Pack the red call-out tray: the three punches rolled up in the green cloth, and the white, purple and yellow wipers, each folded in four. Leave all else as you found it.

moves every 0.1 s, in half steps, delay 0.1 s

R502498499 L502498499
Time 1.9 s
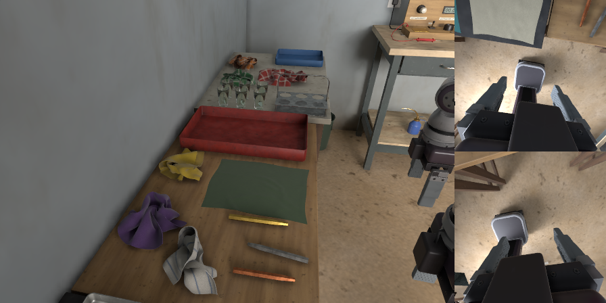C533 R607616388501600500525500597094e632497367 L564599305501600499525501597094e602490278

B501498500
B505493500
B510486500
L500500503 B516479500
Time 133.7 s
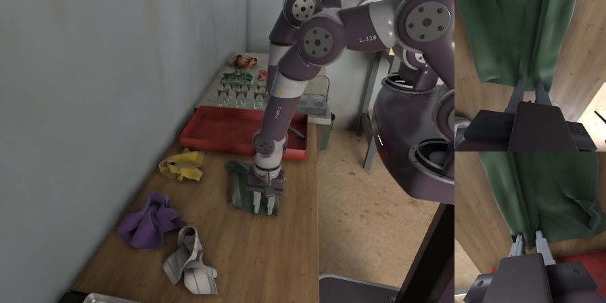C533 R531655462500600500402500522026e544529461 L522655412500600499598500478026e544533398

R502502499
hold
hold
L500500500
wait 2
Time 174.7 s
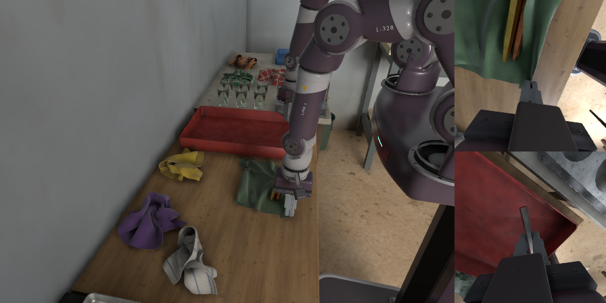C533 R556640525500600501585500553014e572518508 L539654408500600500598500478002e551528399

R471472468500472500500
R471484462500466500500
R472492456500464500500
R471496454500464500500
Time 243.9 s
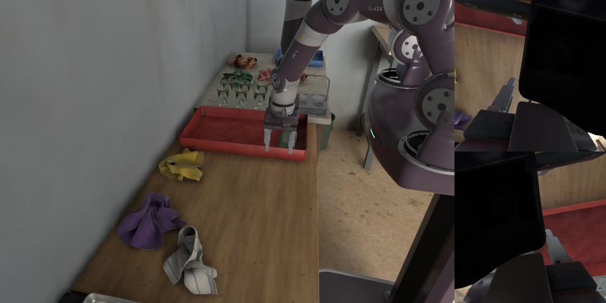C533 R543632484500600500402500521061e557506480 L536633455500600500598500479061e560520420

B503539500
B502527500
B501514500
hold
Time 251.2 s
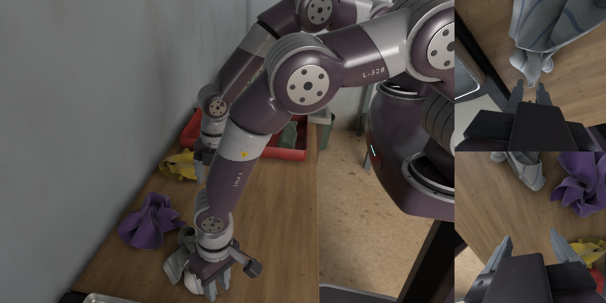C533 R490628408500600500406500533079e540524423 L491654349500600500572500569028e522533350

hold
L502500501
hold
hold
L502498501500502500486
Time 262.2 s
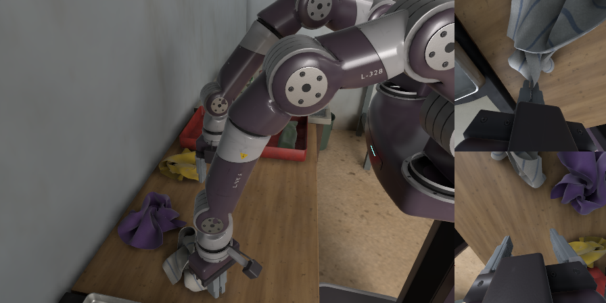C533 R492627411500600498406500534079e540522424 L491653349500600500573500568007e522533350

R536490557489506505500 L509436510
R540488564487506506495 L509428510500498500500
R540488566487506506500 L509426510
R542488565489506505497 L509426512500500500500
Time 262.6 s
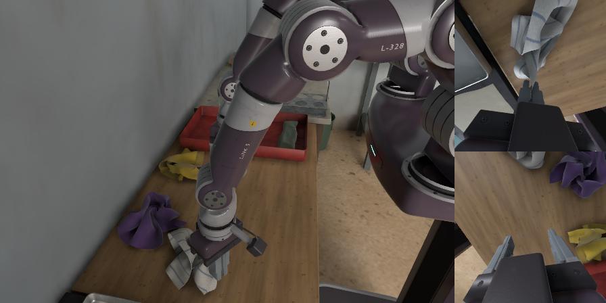C533 R498626421496600491407499537073e543514433 L492641351500600500573500569007e527522352

R542490563489506505500e509484527 L508426516e537450509
R540490558487506506500e517476556 L510426520501502502500
R540488549483506507500e518480553 L510428528501504504500
R538488542483506507497 L510430537502504506500
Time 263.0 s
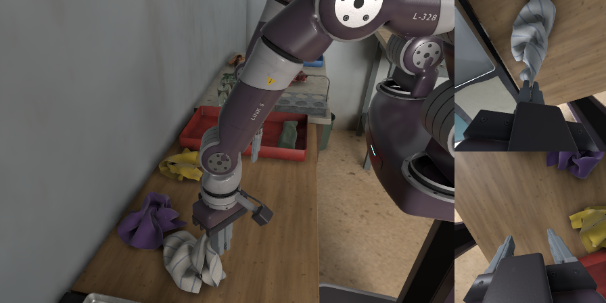C533 R506624434491598482409499542070e547507444 L494625354498600500573501569007e535510353

R538490535485506506500 L509432543502506508500
R535490530484506508500 L508432547504506509500
R534490528484506510500 L508434547504506509500
R534488526484506510496 L510434547503508510500
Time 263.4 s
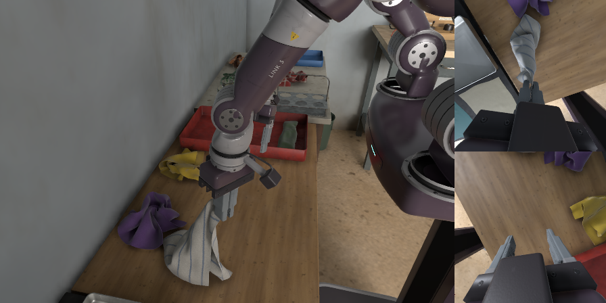C533 R514622442484594470411500546067e552504454 L495611363492600502575505566007e545500357

R534488526482506509500 L511432549503508510500
R534488526482506509500 L509432549504508509500
R532488527484506508500 L509434549504508509500
R531488525484506510495 L509436551504506509500e537468509
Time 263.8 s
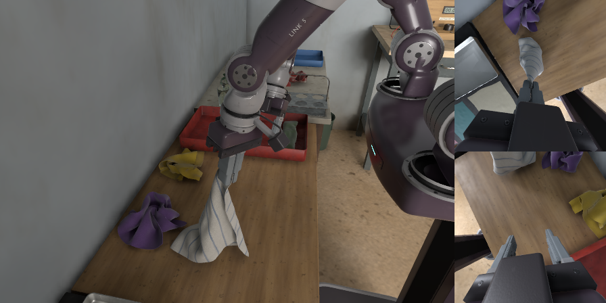C533 R521619448474587458414499551063e558504463 L497595374484599504578510561007e555492359

R532490518482506511500 L509438556504506509500
R530490513480506511500 L505442559507508511500
R529492509478504512500 L506444562509508512500
R526492505479504514495 L507446564511508511500
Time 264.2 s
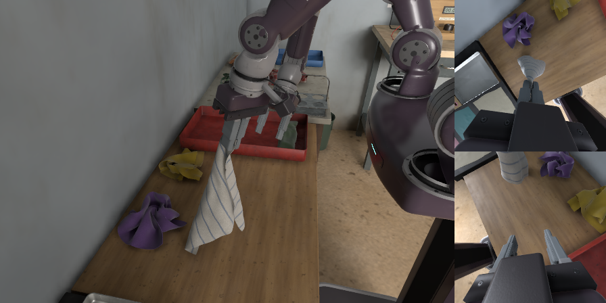C533 R528617452465578448417500555058e563505472 L499583386476597509580515558007e564486361

R525492502481504513500 L505448567512508513500
R525490502481504513500 L505450567512508513500
R523492502481504513500 L505456559511506511500
R521494501484504510497 L505460550509506510500
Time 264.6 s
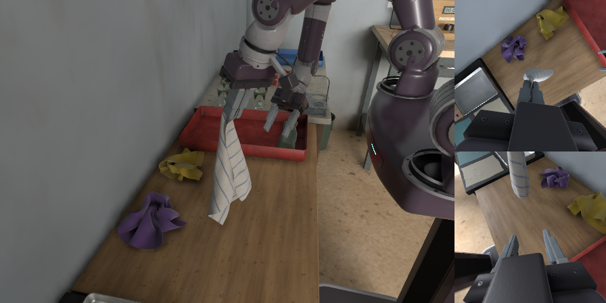C533 R533615453456565438418500558053e569509479 L499572400468593517582518555007e570483361

R514494498491504506500 L503470536508504506500
R508496498497502503500 L502482522505502505500
R505498497 L501490510503502503500
hold
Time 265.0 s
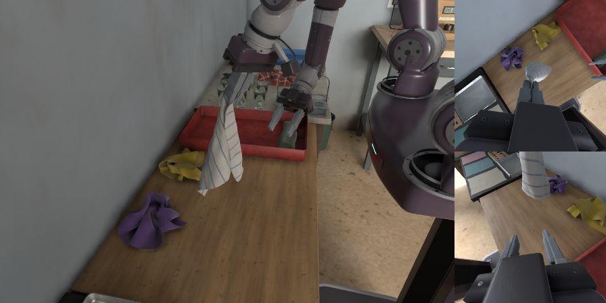C533 R535614453452559435420500560050e575513480 L500567407464591521582520554007e572482362

hold
hold
hold
hold
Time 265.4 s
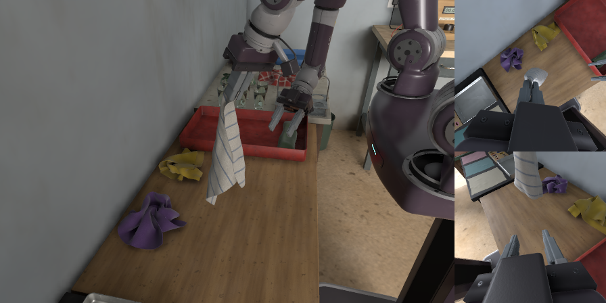C533 R535614453452559435420500559050e575513480 L500567408464591522582520553007e573482362

L501500496
hold
L501498496
R502498499
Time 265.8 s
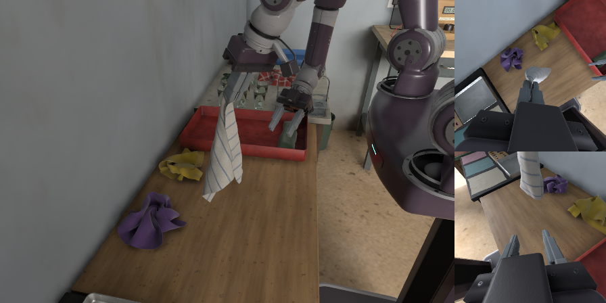C533 R535614453452559435420500559050e575513480 L500567407464591522582520553007e573482361

hold
hold
hold
hold
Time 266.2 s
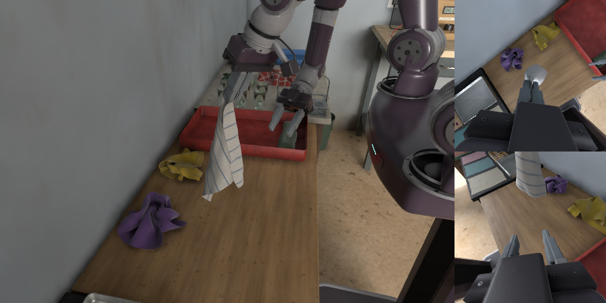C533 R535614453452559435420500559050e575513480 L499567407464591522582520553007e573482361

hold
hold
hold
hold
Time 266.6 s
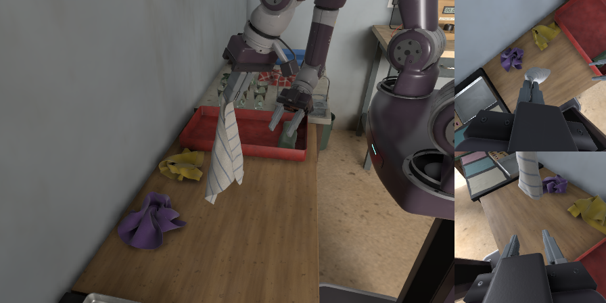C533 R535614453452559435420500559050e575513480 L499567407464591522582520553007e573482361

hold
hold
hold
hold
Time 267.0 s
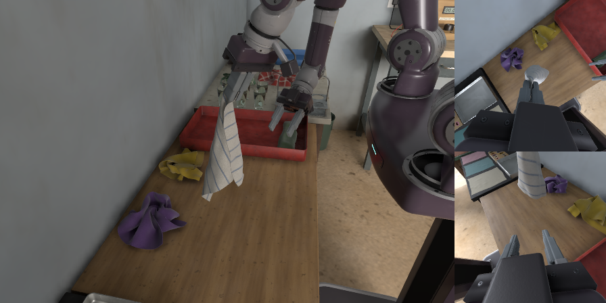C533 R535614453452559435420500559050e575513480 L499567407464591522582520553007e573482361

hold
hold
hold
hold
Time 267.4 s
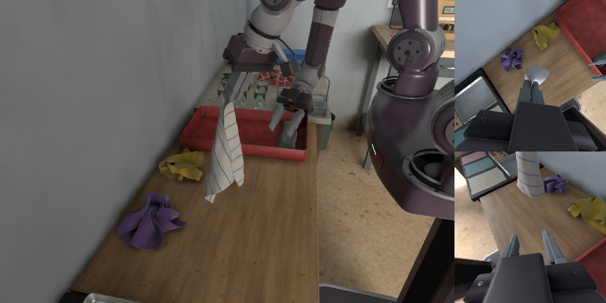C533 R535614453452559435420500559050e575513480 L499567407464591522582520553007e573482361

hold
hold
hold
hold
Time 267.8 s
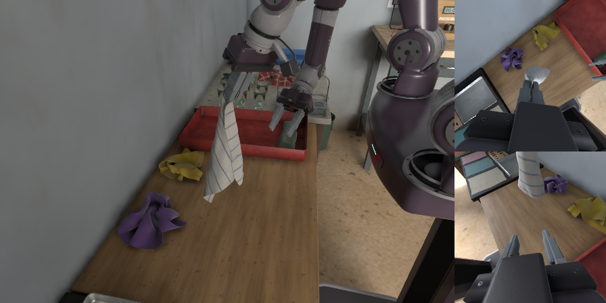C533 R535614453452559435420500559050e575513480 L499567407464591522582520553007e573482361

hold
hold
hold
hold
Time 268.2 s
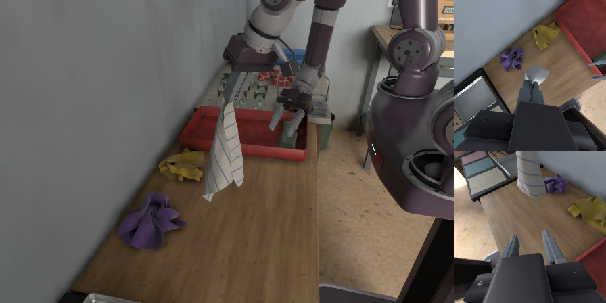C533 R535614453452559435420500559050e575513480 L499567407464591522582520553007e573482361

hold
hold
hold
hold
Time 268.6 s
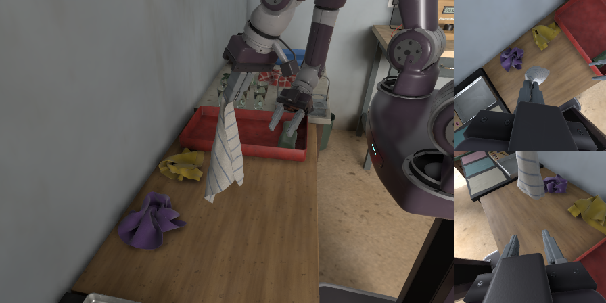C533 R535614453452559435420500559050e575513480 L499567407464591522582520553007e573482361

hold
L504498499502496499500
L504498499503492497500
L501496498507486496500
L501496498509478496500
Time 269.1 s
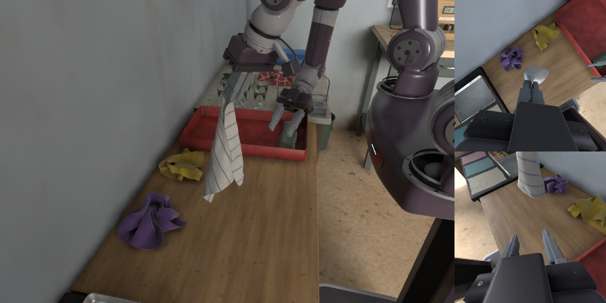C533 R535614453452559435420500559050e575513480 L500567407464591522581518556007e573482361

L502496499511472493500
L502494499513470493500
L502494499514468492500
L501494498514466490500
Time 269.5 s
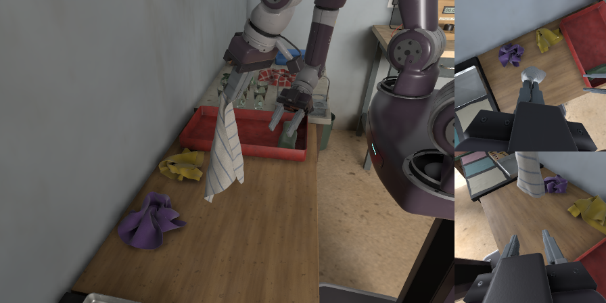C533 R535614453452559435420500559050e575513480 L500566407464591522569510572007e573482361

L501494498514466490500
L502496499514468492500
L504496499513468493500
L504494499513468493500
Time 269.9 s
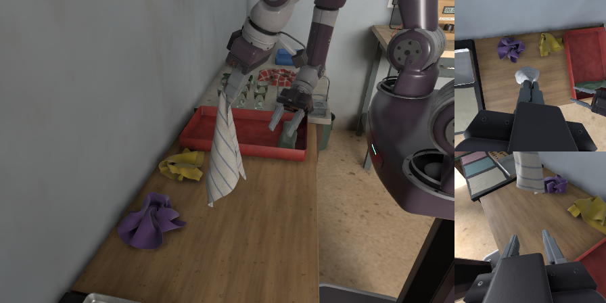C533 R535614453452559435420500559050e575513480 L500565407464591523549498587007e573482361

L502494499514468492500
L502496499514466490500
L501496498514466490500
L502494499514468492500
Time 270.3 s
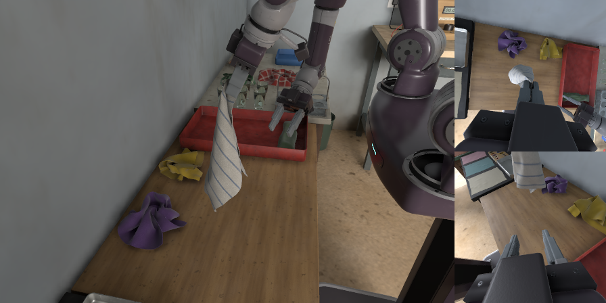C533 R535614453452559435420500559050e575513480 L500565408464591522525486596007e573482361

L502494499514468492500
L504494499513468493500
L501494498512468491500
L502494499514468490500
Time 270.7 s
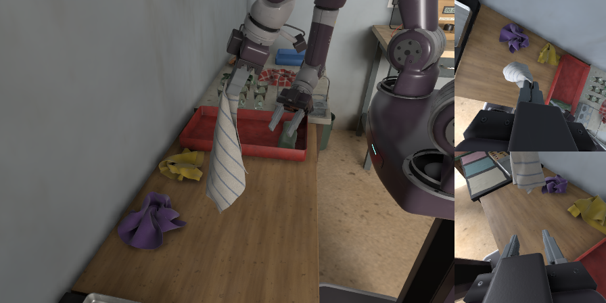C533 R535614453452559435420500559050e575513480 L500564408464591523500476597007e573481361

L502496499514468492500
L502496499513466493500
L501496498513466493500
L502494499514468492500
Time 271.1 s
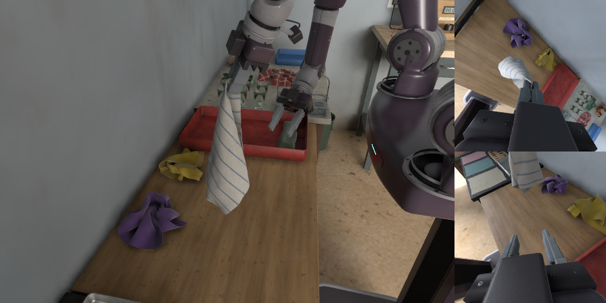C533 R535614453452559435420500559050e575513480 L500563408465591523474467591007e573481361

L504494499514468492500
L503494497512468491500
L501496498512468491500
L502496499514466492500
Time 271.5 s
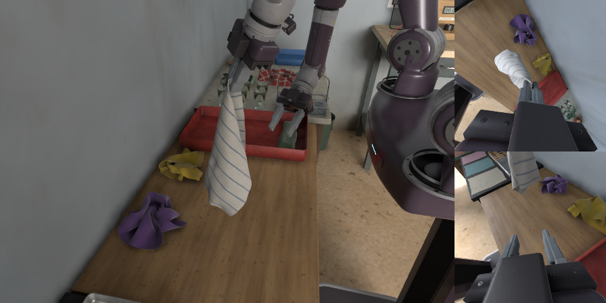C533 R535614453452559435420500559050e575513480 L500562408464591523454462580007e574481361

L502496499514466492500
L502494499513468493500
L502494499513468493500
L502494499514468490500
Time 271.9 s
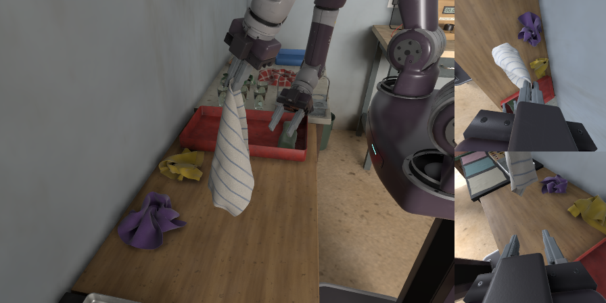C533 R535614453452559435420500559050e575513480 L500562408464591523431458559007e574481361

L501494498514468490500
L501496498513468493500
L504496499511470493500
L504496499511476493500
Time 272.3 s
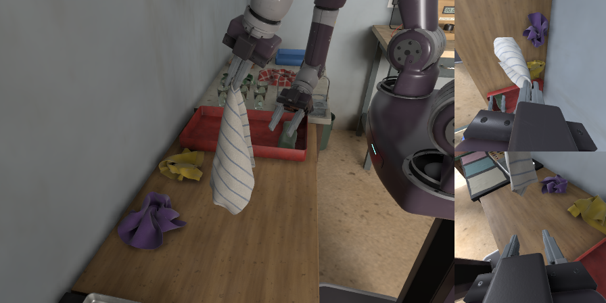C533 R535614453452559435420500559050e575513480 L500561408465591523418458539007e574480361

L501496498507482496500
L501496498506488498500
Le489476505
Le487476506
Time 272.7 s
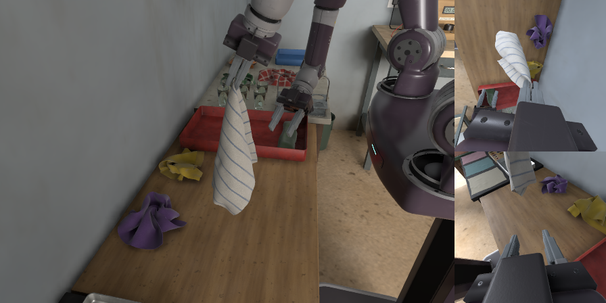C533 R535614453452559435420500559050e575513480 L500561408464591523411460522006e574480360

Le488476509
Le488476509
hold
hold
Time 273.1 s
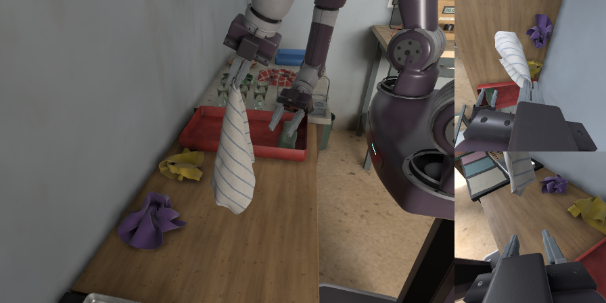C533 R535614453452559435420500559050e575513480 L500560408464590523411460520006e574480360

hold
hold
hold
hold
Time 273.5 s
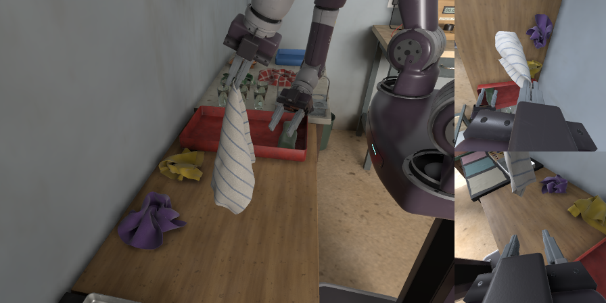C533 R535614453452559435420500559050e575513480 L500560408464590523411460521006e574480360

hold
hold
hold
hold
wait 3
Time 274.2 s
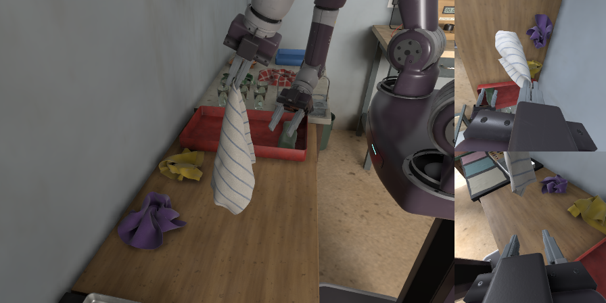C533 R535614453452559435420500559050e575513480 L500560408464590523411460521006e574480360

hold
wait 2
R499498498499502498500
R499500498501506496500
R499502498504510491500
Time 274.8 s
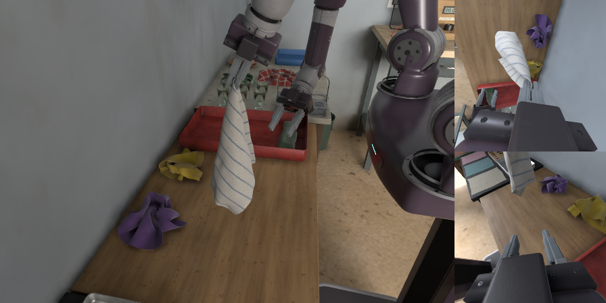C533 R535614453452559435420500560050e575513480 L500560408464590523411460521006e574480360

R498502499509514485497
R495502497511516480500
R495502497515518477500
R497502497516520475500
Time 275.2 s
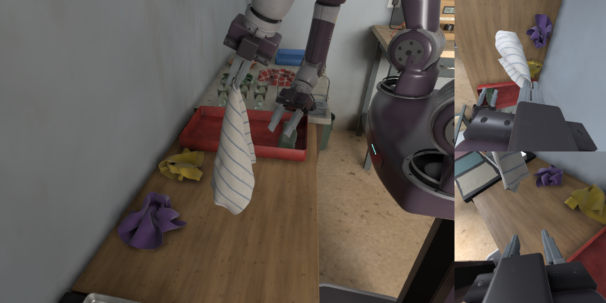C533 R534615453453567443426505567047e575509476 L500560408464590523411460521006e574480360

R497504497514520476497
R495504497514520476500
R496502499516520475500
R498502499516520475500
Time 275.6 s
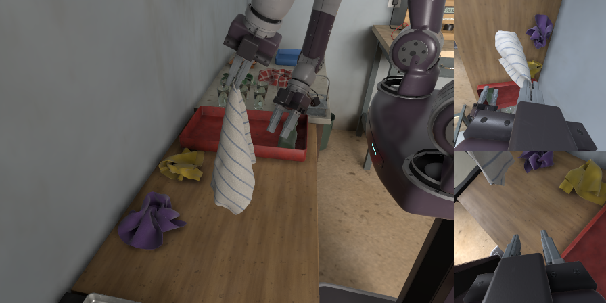C533 R533617453459581458439509578044e573503467 L500560408464590523411460521006e574480360

R499504498514520476497
R497504497514520476500
R497502497514520476500
R499502496514520476500
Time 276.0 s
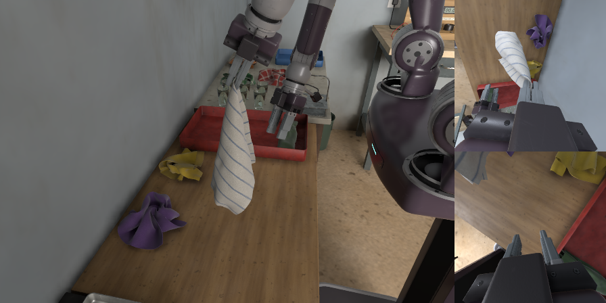C533 R532617453468591472452510587041e570499460 L500560408464590523411459521006e574480360

R499500498515520477497 L502498499499500498500
R498500499513516480500
R498500499510514483500
R497502497510514485500
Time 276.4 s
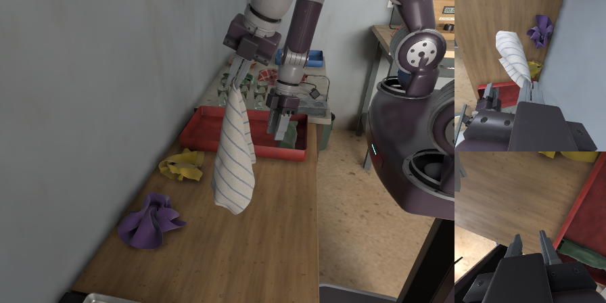C533 R532618452484598487468507594038e561495456 L500560408465591523411460521006e574480361

R497500497509512487500
R497500495507512488500
R499498498507512488500
R500498500506508490500
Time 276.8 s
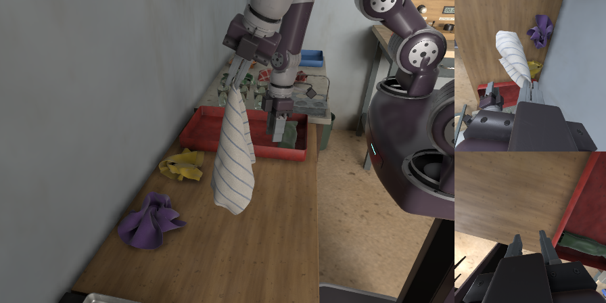C533 R531619452494600494477504597038e555495452 L500560408465591523411460521006e574480361

R502498499505506495500
hold
hold
hold
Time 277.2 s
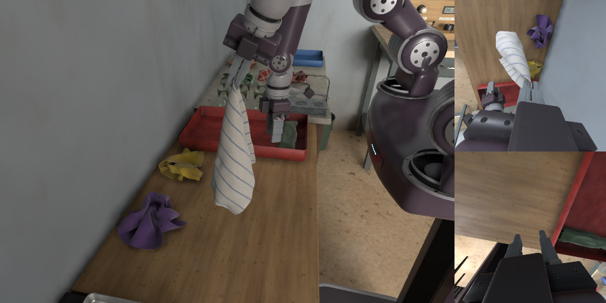C533 R531618452499600498482501598038e555495450 L500560408465591523411460521006e574480361

hold
hold
hold
R501500498
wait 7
R499498498
R493502496502500506500
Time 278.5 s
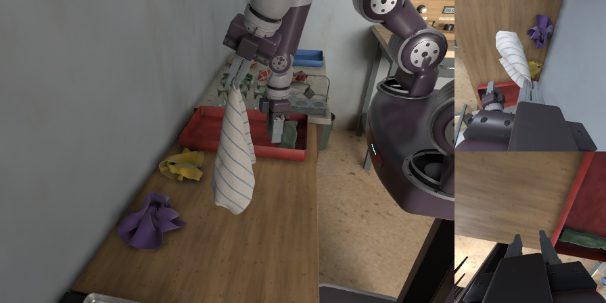C533 R531619452499600498482501598038e554495450 L500560408465591523411460521006e574480361

R484506488504498515500
R475506478505498526500
R467504469505498536500
R466500459503496543500
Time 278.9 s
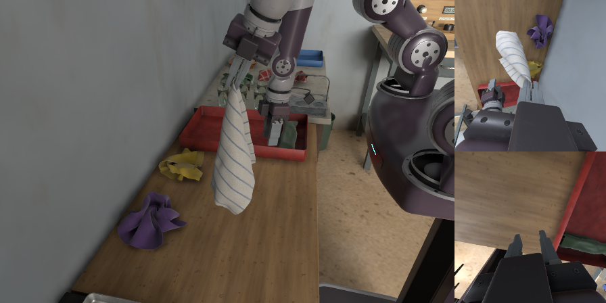C533 R527620449488599500481497598038e554496448 L500560408465591523411460521006e574480361

R467492447500494548500
R473484437495494553500
R482476432489492553500
R496468431485490552500
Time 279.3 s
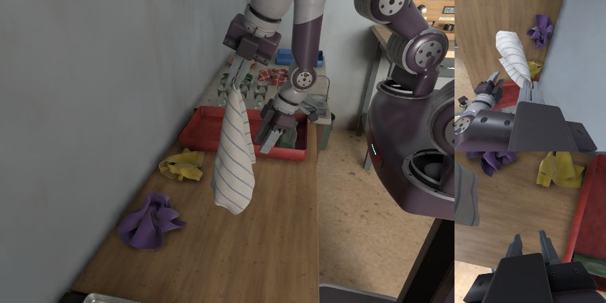C533 R521620440460592501480490598038e552498439 L500560408465591523411460521006e574480361

R507464434482490548500
R515462440480492542500
R520464451480492534500
R521470463484492527500
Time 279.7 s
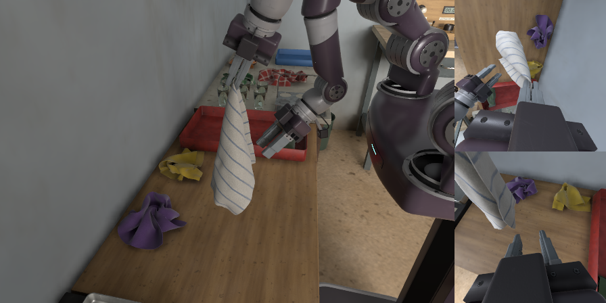C533 R521612425429569487477495597038e549505430 L500560408465591523411460521006e574480361

R516480475488494518500
R508490490
R503496497
R502498499499500502500
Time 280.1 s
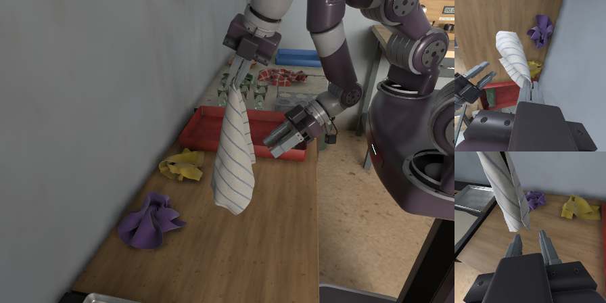C533 R524608419422558479474500596038e548509426 L500560408465591523411460521006e574480361

Re537490513
hold
hold
hold
R498500499501500502500
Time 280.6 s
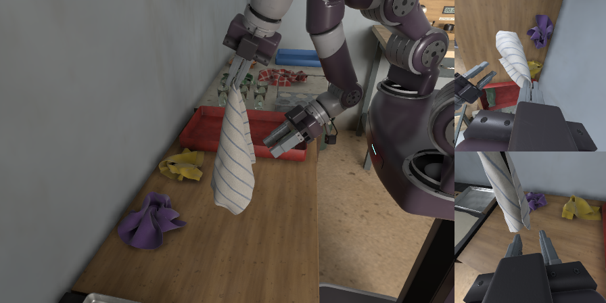C533 R524608419421557478474500596038e548510426 L500560408465591523411460521006e574480361

R493504496499500504500e502510499 Le500498500
R486508493498500509500e499520498 Le500496500
R481510491497500511500
R476512488495500514500
